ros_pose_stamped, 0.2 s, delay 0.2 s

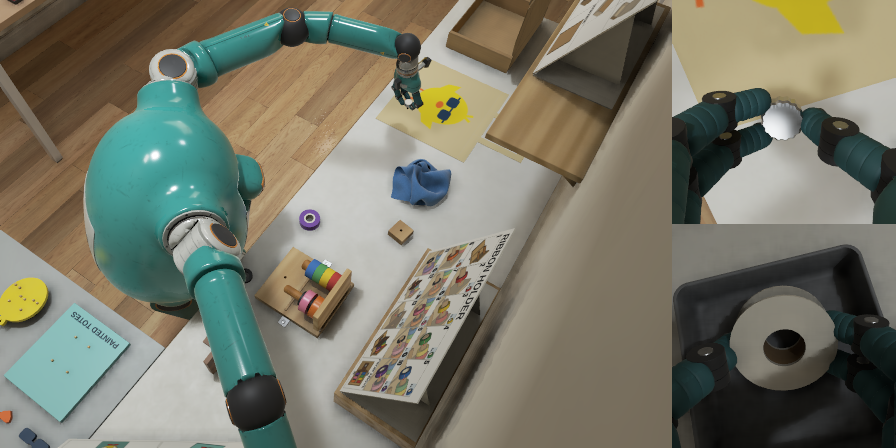R -31 -863 32, -52 -33 -79, -53 85 -1, 41, tips 0 -31 145, 12 28 146, -12 26 146. L 679 233 111, 19 8 -98, 33 -94 -1, 15, tips 0 18 145, 12 -15 145, -12 -14 145. Base. Camera 124 -777 1298, 16 48 -86, 96 -29 2
right_pose: {position: {x: -0.0309, y: -0.8634, z: 0.0320}, orientation: {x: 0.260, y: -0.909, z: 0.092, w: 0.312}}
right_gripper: {position: 0.0405}
right_thumb: {thumb_x: 0.0000, thumb_y: -0.0305, thumb_z: 0.1450}
right_index: {index_x: 0.0115, index_y: 0.0279, index_z: 0.1465}
right_middle: {middle_x: -0.0115, middle_y: 0.0263, middle_z: 0.1463}
left_pose: {position: {x: 0.6793, y: 0.2334, z: 0.1111}, orientation: {x: -0.980, y: -0.168, z: -0.101, w: 0.023}}
left_gripper: {position: 0.0153}
left_thumb: {thumb_x: 0.0000, thumb_y: 0.0177, thumb_z: 0.1450}
left_index: {index_x: 0.0115, index_y: -0.0154, index_z: 0.1454}
left_middle: {middle_x: -0.0115, middle_y: -0.0140, middle_z: 0.1454}
base: {forward: 0.0000, left: 0.0000, turn_left: 0.000}

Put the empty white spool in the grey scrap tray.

right_pose: {position: {x: -0.0308, y: -0.8632, z: 0.0321}, orientation: {x: 0.260, y: -0.909, z: 0.092, w: 0.312}}
right_gripper: {position: 0.0436}
right_thumb: {thumb_x: 0.0000, thumb_y: -0.0329, thumb_z: 0.1451}
right_index: {index_x: 0.0115, index_y: 0.0300, index_z: 0.1465}
right_middle: {middle_x: -0.0115, middle_y: 0.0284, middle_z: 0.1463}
left_pose: {position: {x: 0.6791, y: 0.2333, z: 0.1115}, orientation: {x: -0.980, y: -0.168, z: -0.101, w: 0.023}}
left_gripper: {position: 0.0006}
left_thumb: {thumb_x: 0.0000, thumb_y: 0.0046, thumb_z: 0.1394}
left_index: {index_x: 0.0115, index_y: -0.0039, index_z: 0.1408}
left_middle: {middle_x: -0.0115, middle_y: -0.0047, middle_z: 0.1424}
